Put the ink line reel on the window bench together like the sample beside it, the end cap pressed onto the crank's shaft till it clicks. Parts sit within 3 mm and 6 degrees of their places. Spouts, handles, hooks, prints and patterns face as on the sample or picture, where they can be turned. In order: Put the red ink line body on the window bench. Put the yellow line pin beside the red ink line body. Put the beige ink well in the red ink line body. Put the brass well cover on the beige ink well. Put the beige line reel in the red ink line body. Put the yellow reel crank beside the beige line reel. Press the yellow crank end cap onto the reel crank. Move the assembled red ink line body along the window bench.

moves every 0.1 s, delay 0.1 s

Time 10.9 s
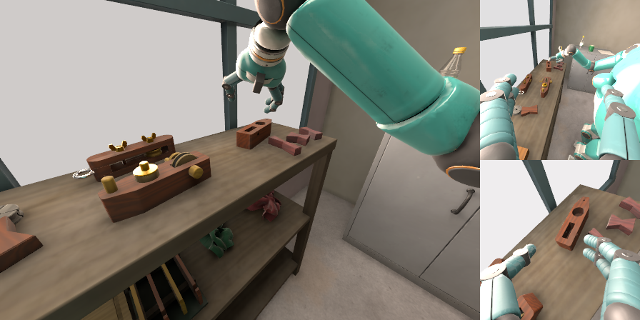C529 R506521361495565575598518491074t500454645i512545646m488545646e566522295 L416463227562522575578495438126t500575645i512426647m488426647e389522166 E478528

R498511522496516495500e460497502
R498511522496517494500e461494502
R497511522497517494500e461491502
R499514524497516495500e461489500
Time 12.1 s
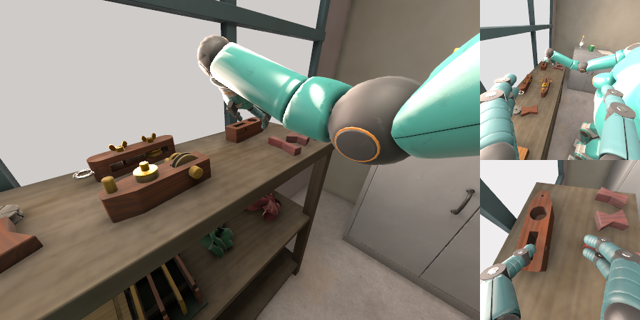C529 R509539384537571560585500448074t500454645i512545646m488545646e537515296 L416463227562522575578495438126t500575645i512426647m488426647e390522166 E478528

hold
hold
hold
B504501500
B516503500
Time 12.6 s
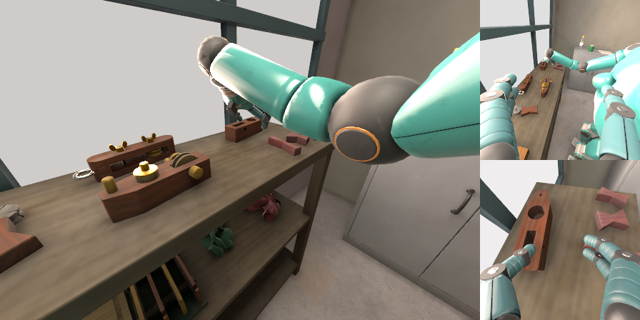C529 R509539384537571561585500448074t500454645i512545646m488545646e537515296 L416463227562522575578495438126t500575645i512426647m488426647e389522166 E478528

B530505500
B537506500
B533505499
B519503499
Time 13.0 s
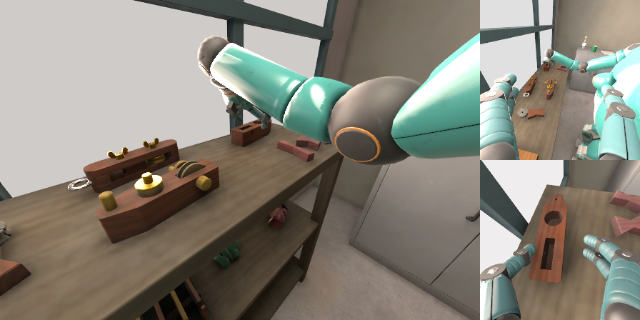C529 R509539384537571560585500448074t500454645i512545646m488545646e538515295 L416463227562522575578494438126t500575645i512426647m488426647e390522165 E478528

hold
hold
hold
hold
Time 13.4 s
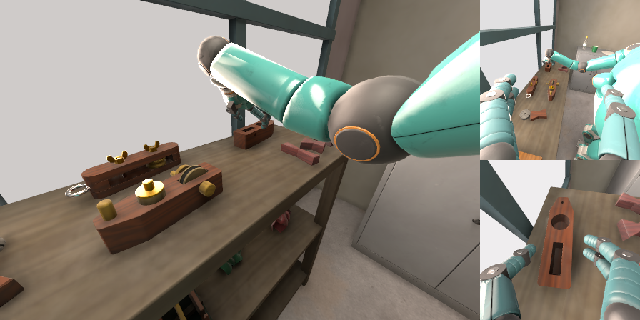C529 R509538384537570561585500448074t500454645i512545646m488545646e536515297 L416463227562522575578495438126t500575645i512426647m488426647e389522167 E478528

hold
hold
hold
R500503503500503500500
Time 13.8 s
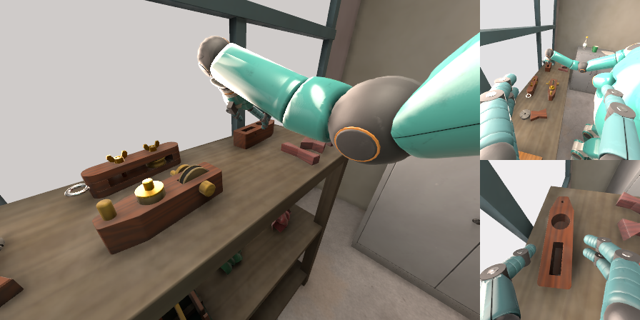C529 R509539384537571560585500448074t500454645i512545646m488545646e537515296 L416463227562522575578495438126t500575645i512426647m488426647e389522166 E478528

R501507507500506500500
R502510510500508500500
R504512511500509500500
R506513511
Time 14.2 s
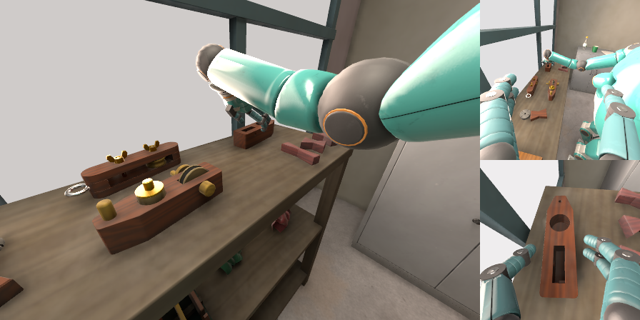C529 R509542387543570557580500440074t500454645i512545646m488545646e533511297 L416463227562522575578495438126t500575645i512426647m488426647e390522166 E478528

R508513510500502501500
R508512509
R506509508
R503505504
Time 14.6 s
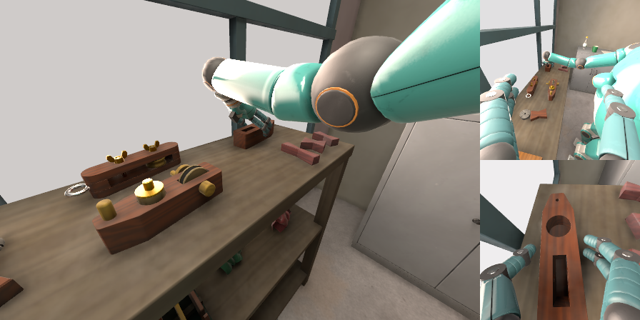C529 R513548392544571555578500437074t500454645i512545646m488545646e531506299 L416463227562522575578495438126t500575645i512426647m488426647e390522166 E478528

R501502501
hold
Rt500505500i500496500m500496500
Rt500506500i500495500m500495500
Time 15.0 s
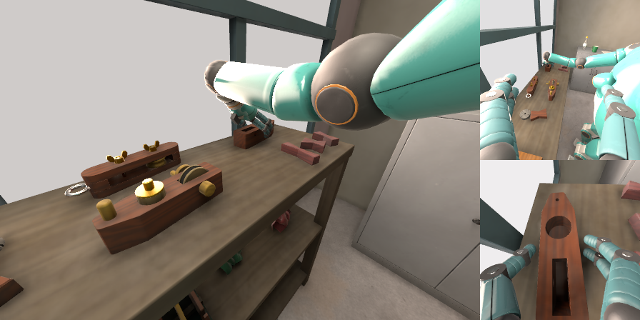C529 R513548392544571555578501437072t500454645i512544646m488544646e531506299 L416463227562522575578495438126t500575645i512426647m488426647e390522166 E478528

Ri500495500m500495500
Rt500505500i500495500m500495500
Rt500505500i500495500m500495500
Rt500505500i500495500m500495500
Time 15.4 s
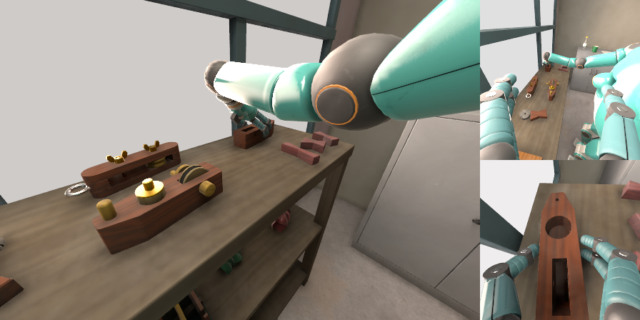C529 R513548392544571555578500437059t500461645i512538646m488538646e531506299 L416463227562522575578495438126t500575645i512426647m488426647e390522166 E478528

Rt500505500i500495500m500495500
Rt500505500i500495500m500495500
Rt500499500i500495500m500495500
Rt500504500i500497500m500497500
Rt500516497i500489498m500489498
Rt500527493i500483496m500482496
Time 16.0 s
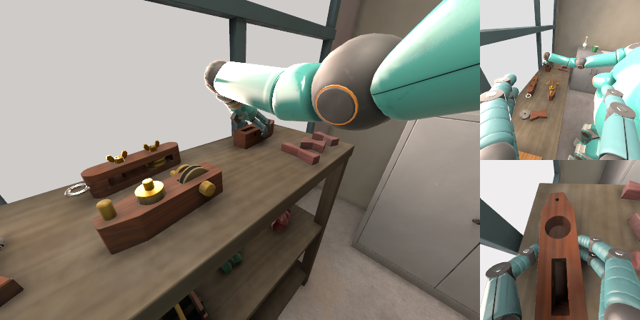C529 R513548392544571555578501437050t500465645i512533647m488533647e531506299 L416463227562522575578495438126t500575645i512426647m488426647e390522166 E478528

Rt500528491i500480495m500480495
Rt500528491i500478494m500478494
Rm500477494
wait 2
R500492500
R500483500
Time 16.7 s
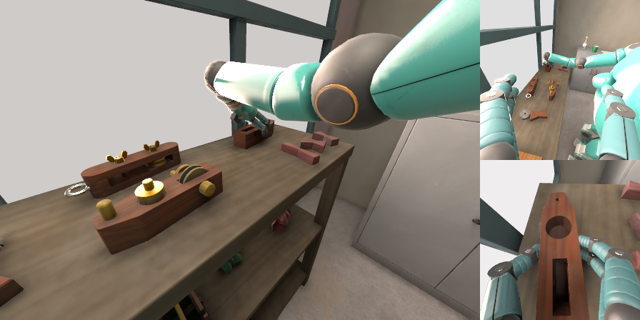C529 R513548392544571555578500437049t500466645i512533646m488533646e531506299 L416463227562522575578495438126t500575645i512426647m488426647e390522166 E478528

R501474500
R501470498
R504468495
R506466492
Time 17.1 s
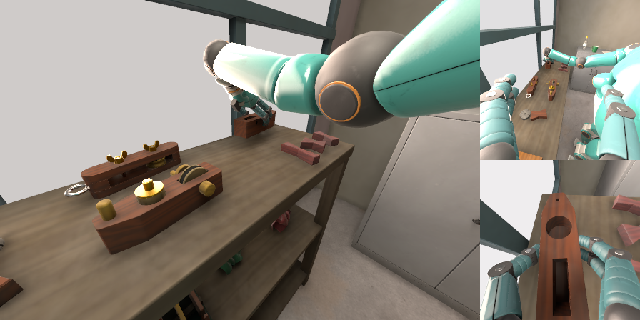C529 R514536391544571555578501437049t500466645i512533646m488533646e533505300 L416463227562522575578495438126t500575645i512426647m488426647e390522166 E478528

R505465486500498499500
R500465480500495499500e504512495
R490473472500492499500e494521485
R480483466500488500500e486526477
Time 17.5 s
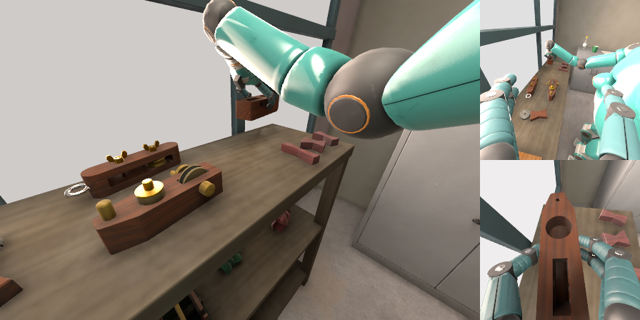C529 R513522383540571558582500443049t500466645i512533646m488533646e534511297 L416463227562522575578495438126t500575645i512426647m488426647e389522166 E478528

R472492463500485500500e488526475
R467497461501484500500
R464500460501483499500
R464500460500482499500
